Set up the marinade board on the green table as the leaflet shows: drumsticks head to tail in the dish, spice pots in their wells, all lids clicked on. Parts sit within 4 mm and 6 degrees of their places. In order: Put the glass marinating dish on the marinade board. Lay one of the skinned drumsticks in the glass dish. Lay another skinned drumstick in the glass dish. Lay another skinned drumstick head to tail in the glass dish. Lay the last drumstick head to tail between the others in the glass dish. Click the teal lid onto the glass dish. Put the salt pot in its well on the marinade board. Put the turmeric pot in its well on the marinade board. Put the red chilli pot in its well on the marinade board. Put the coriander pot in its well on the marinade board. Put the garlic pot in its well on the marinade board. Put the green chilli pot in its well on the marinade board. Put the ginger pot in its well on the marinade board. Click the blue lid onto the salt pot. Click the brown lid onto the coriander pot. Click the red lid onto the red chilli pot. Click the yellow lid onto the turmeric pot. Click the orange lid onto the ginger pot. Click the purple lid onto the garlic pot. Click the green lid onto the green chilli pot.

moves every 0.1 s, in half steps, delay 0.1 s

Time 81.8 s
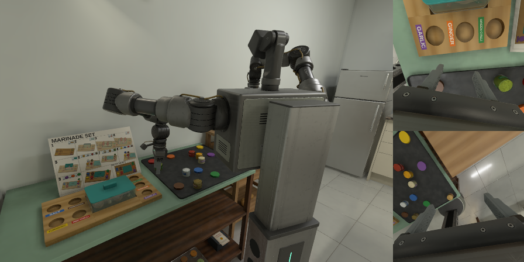C517 R596562579500600500595500531110e641484536 L453635492488599496469500595066e419538459

L599512567499520506500
L601514567499520506500e595512617
L600514565499520506500e612492615
L601514569500520508500e617492606
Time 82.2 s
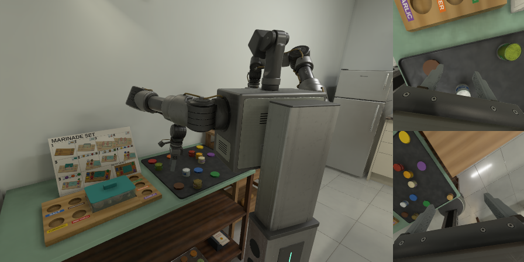C517 R596562579500600500595500531110e641484536 L472638505483598496482501598066e435538484

L590512563501520506500e604500582
L575512549499516504500e581512556
Re500498500 L546508532500510502500e554506533
hold
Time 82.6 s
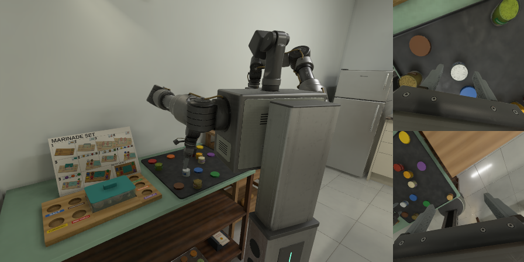C517 R596562580500600500595500531110e641484536 L488640516479598498493501600066e455538501

L503500503
hold
hold
L500518500
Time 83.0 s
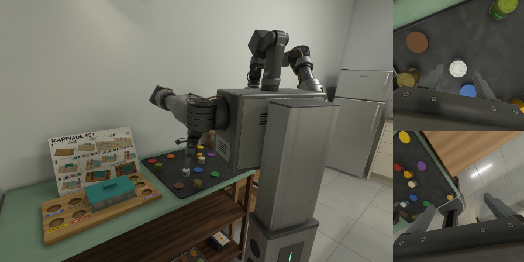C517 R596562579500600500595500531110e641484536 L489641517479598498494501600066e458538503

L498536500502500500500
L497550497
L498546500
L498538500
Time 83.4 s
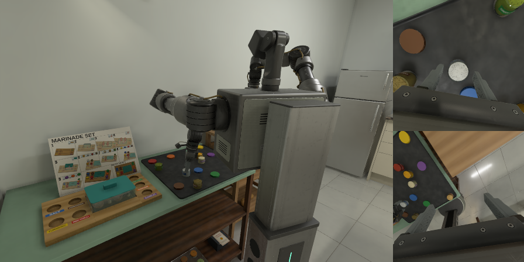C517 R596562579500600500595500531110e641484536 L489647517478598499494500600066e458543503

L500528500
L500516500
hold
L500502500
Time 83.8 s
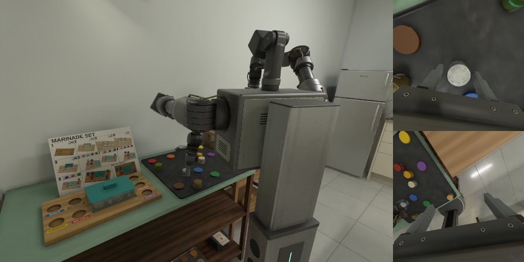C517 R596562579500600500595500531110e641484536 L489652517478598499494500600066e459548503

L500500498500500500471
hold
hold
L500500500
